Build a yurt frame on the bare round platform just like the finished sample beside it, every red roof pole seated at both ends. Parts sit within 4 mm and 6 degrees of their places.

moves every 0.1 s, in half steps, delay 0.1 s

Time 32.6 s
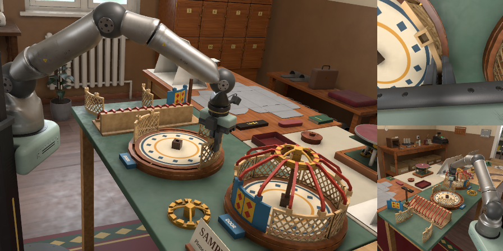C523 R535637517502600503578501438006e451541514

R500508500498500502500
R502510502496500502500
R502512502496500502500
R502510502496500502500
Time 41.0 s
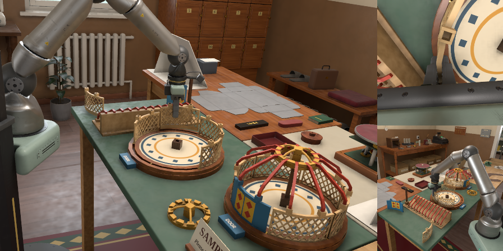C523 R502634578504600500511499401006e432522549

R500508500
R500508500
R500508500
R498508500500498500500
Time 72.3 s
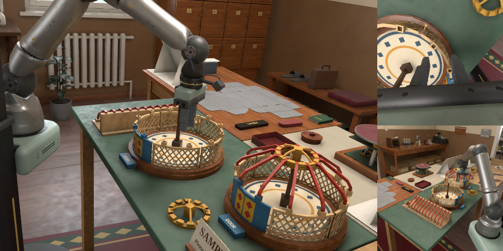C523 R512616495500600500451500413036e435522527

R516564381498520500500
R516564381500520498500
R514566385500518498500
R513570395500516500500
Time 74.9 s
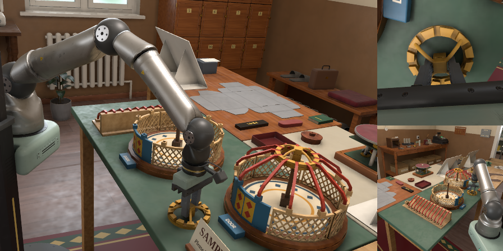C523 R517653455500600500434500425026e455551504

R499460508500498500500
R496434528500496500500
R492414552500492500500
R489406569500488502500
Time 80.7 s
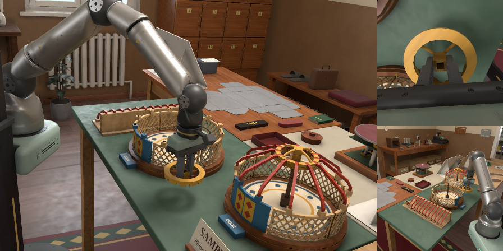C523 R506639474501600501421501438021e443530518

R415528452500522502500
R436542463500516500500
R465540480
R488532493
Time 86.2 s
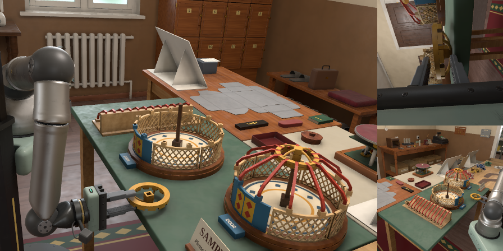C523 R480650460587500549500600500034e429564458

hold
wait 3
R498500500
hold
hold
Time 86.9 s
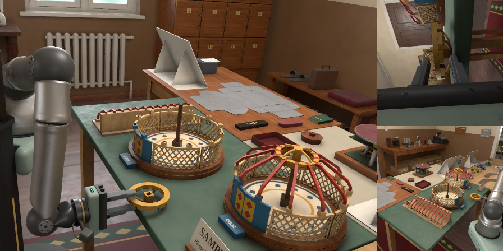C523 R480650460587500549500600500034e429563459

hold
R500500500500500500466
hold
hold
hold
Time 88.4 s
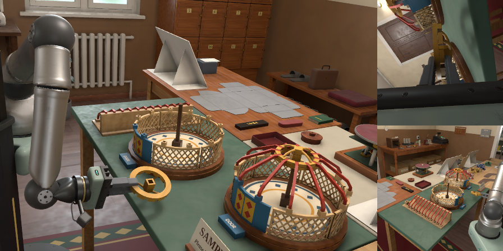C523 R480637460586516548470593523015e427545469

R502470500552520558500
R502474500554524558500
R502482502558528554500
R502486502561532550500
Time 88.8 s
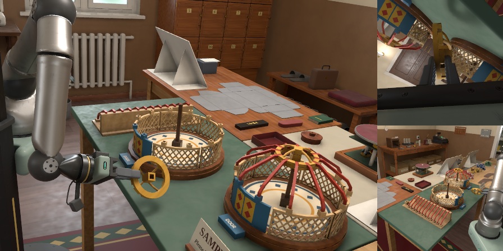C523 R481630460582534546443556560015e425533479

R502492500563534547500
R502498500567536543500
R500502498572536537500
R498508500574534531500
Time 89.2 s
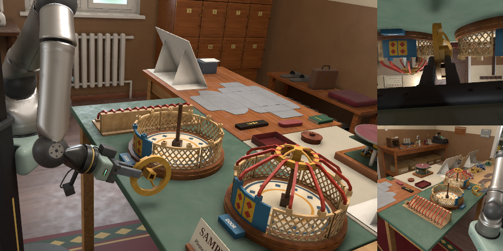C523 R481629460579542544455490589015e424530484

R498514500576532525500
R498520498577530521500
R498524498577524517500
R498528498577520515500
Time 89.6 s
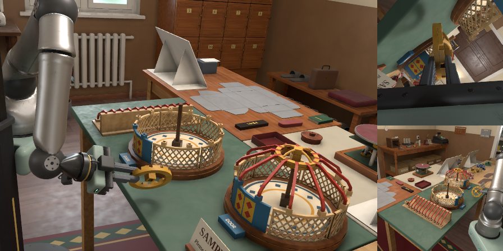C523 R481632460583530547483434573015e426538476

R498532500575516513500
R498536500571514511500
R498540500567510511500
R500540498559506510500
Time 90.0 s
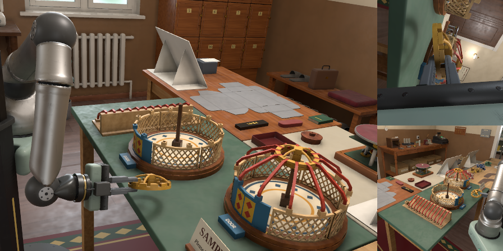C523 R480639460586514549496406533015e427548467

R500544500544502507500
R498550500522502500500
R500542500
R500520500500500498500
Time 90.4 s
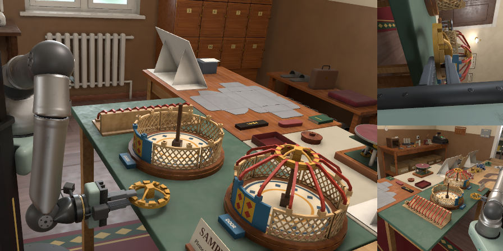C523 R480650460587500549501400500015e429564458

hold
hold
R500500500
R500504500
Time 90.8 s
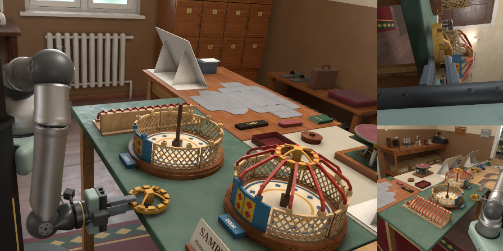C523 R480651460587500549500400500015e429565458

R500508500
R500508500
R500508500
R500508500
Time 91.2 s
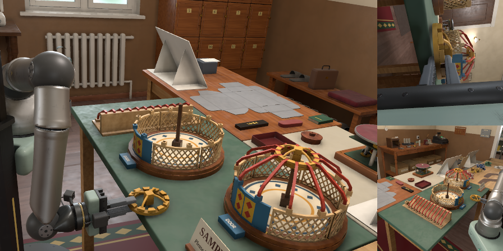C523 R480653460587500549500400500015e429567457

hold
R500504500
hold
R500504500
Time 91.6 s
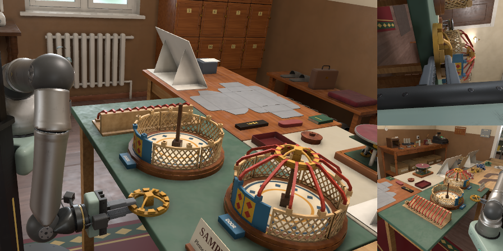C523 R480654460587499549499400500015e429568457

hold
hold
R500500500500500500500
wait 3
R500500500500500500521
hold
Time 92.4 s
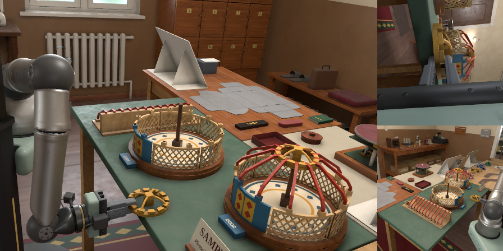C523 R480654460587499549499400500029e429568457

hold
hold
R492500495
R475502486500500502500e502502500
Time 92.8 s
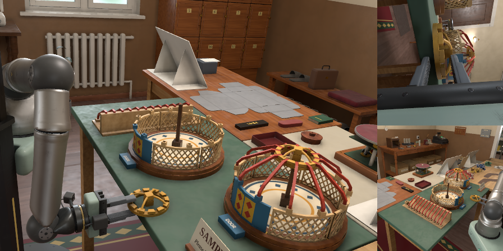C523 R480654459587499549499400500036e429568457

R459496479492500505500e500490504
R456478477471498508500
R463464479449494512500
R486460493430488519500
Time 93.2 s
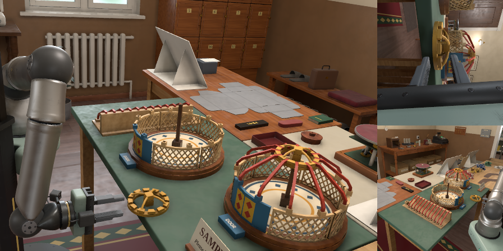C523 R471650454586515549505402521036e428558461

R504462502422482525500
R512462507420476526500
R515464509422468529500
R519468511426462531500
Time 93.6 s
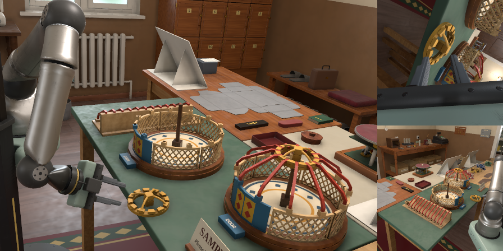C523 R472641456570559541512434574036e431534485

R525474514430456531500
R529482516433450535500
R533488518439448538500
R537496521447444542500
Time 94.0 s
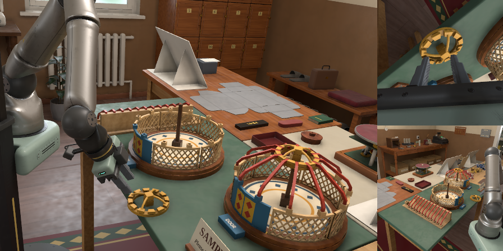C523 R478637459539590522490480597036e432524509

R539504521453442545500
R544514523461442545500
R540522523471454538500
R527534516484476521500
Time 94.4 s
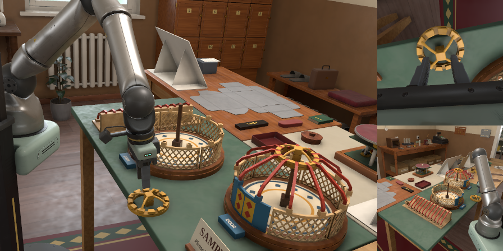C523 R487639464503600502453500588036e444531525

R510534507
hold
R500506500
R500500500500500500500
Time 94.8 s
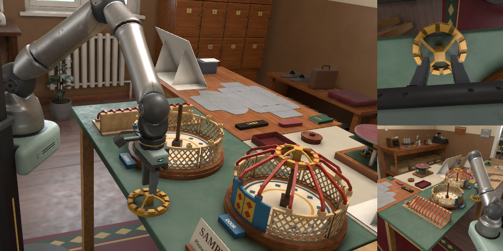C523 R489643464500600500451500587036e446534526

hold
R500510500
R500532498500502500500
R502546498
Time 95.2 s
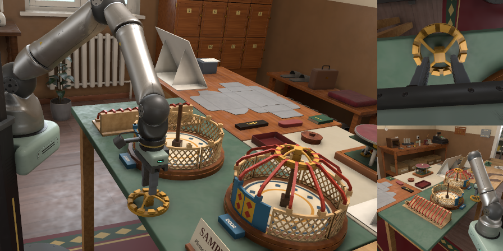C523 R489645464500600500451500587036e447534526

R502544500
R500532500
hold
hold
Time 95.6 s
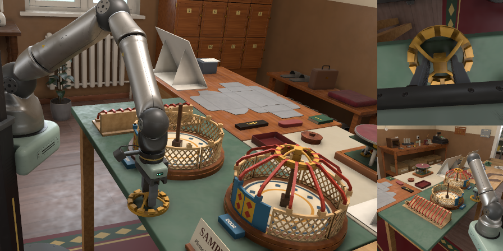C523 R489654464500600500452500587036e451539524

hold
R500500500
R500500500500500500464
hold
hold
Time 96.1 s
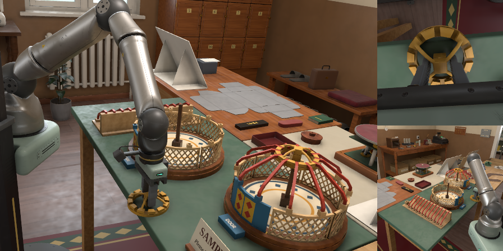C523 R489653464500600500452500587026e451539524

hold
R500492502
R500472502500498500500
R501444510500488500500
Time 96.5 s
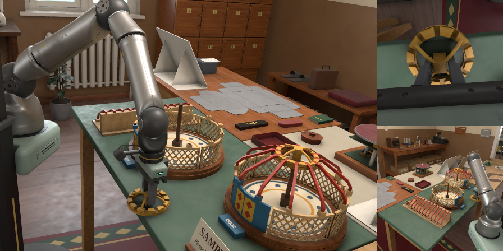C523 R489651464500600500451500587026e449537525

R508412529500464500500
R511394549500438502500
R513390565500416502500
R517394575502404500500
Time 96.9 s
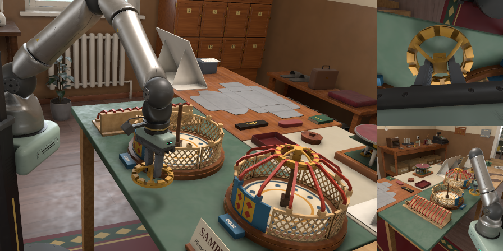C523 R491629474500600499418500557028e437524531

R520398584502400500500
R522406592500400502500
R523418602500400502500
R524430610502400500500
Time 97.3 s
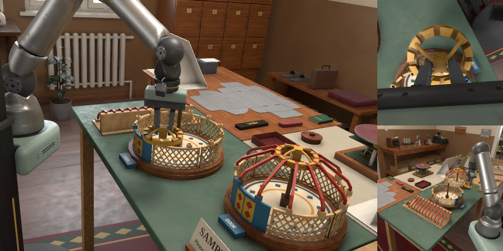C523 R496608495500600500401500483026e422514535

R526442616502400500500
R527454622500400502500
R527468626500400502500
R527484624500410500500
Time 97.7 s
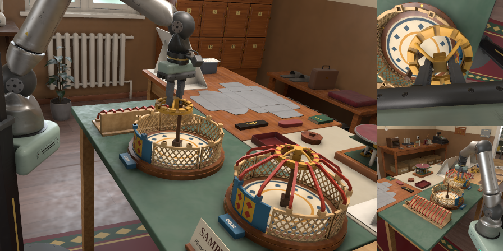C523 R501597522499600500442499419026e417512539

R526504614502434498500
R520522588502460500500
R511532545
R503530512500496500500
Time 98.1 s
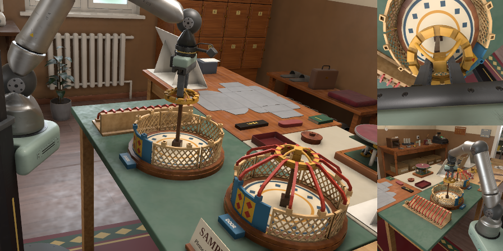C523 R506601540499600500473500404026e420514544

hold
R500504500
hold
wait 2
R498506498500502498500
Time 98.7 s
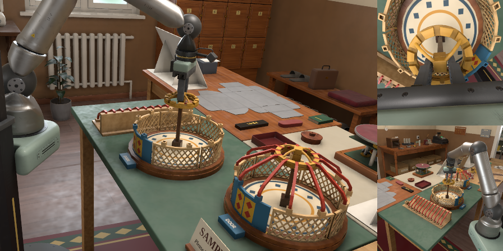C523 R506603541500600500473500404026e421514544

R500510498
R500510500498500500500
R500510500
R500508500500500500500
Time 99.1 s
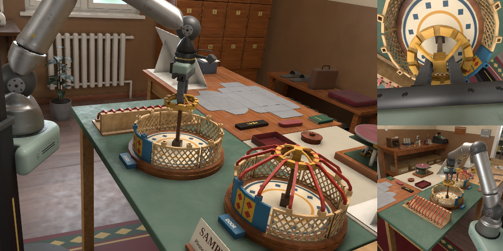C523 R506605540500600499473499404026e421515544

R500508500
R500510500
R500510500
R500508500
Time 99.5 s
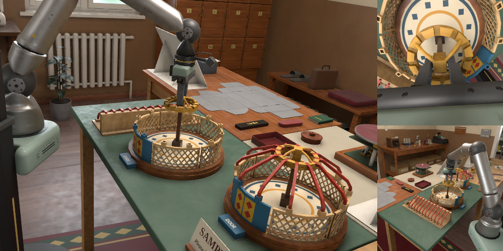C523 R506607540500600499472499404026e422515544

R500508500
R500510500
R500508500
hold
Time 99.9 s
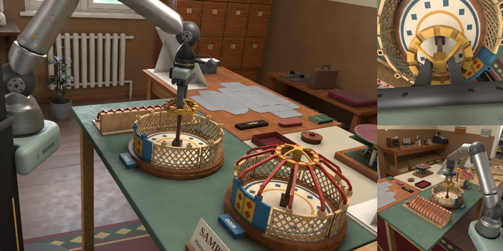C523 R506609540500600499472499404026e422515545

hold
R500502500500500500510
R500502500500500500504
R500492500
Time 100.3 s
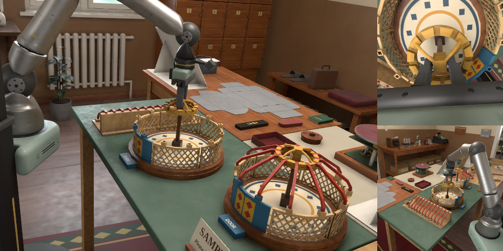C523 R506609540500600499472499404036e422515545

R500468500
R499448512500502500500
R499438546500506500500
R500450582500514500500
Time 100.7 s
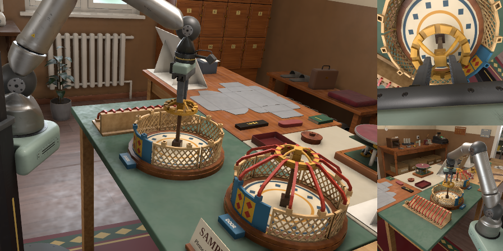C523 R505603541500600499472500404030e420514544

R500488608500524500500
R500526620500530500500
R499544624500532500500
R497548622502534500500
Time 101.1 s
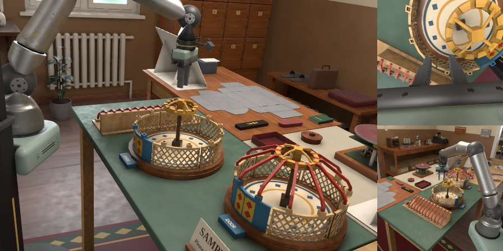C523 R505600564500600499456499410030e419515552

R500552620502534500500
R500556620500532500500
R500556620500532500500
R500556618502532500500e520548560
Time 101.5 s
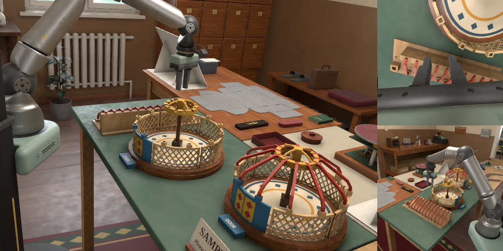C523 R505613594500600499433499426030e424526570

R500558616502532498500e520552560
R500562614502532498500
R498570610502528500500
R500580590500520500500
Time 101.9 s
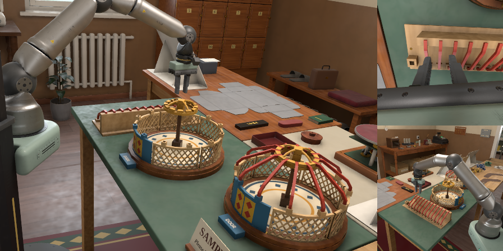C523 R505626620500600500417500445030e429540584

R500588552500510498500
R501582520502504498500
R502558504
R502534500
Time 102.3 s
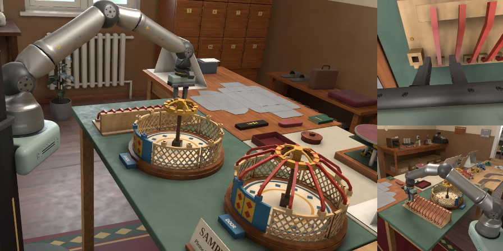C523 R504642630500600500413500451030e432549590

R500514498
R500504498
hold
hold
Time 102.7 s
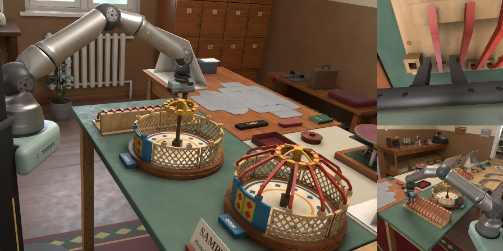C523 R505647630500600500413500451030e432550591

R500500500500500500470
hold
hold
hold
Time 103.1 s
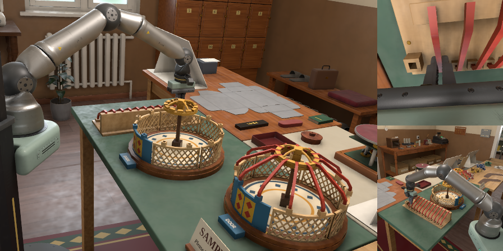C523 R505647630500600500413500451006e432550591

R500492500
R500476500
R502450496500502500500
R505418486500508500500
R513402465500522500500
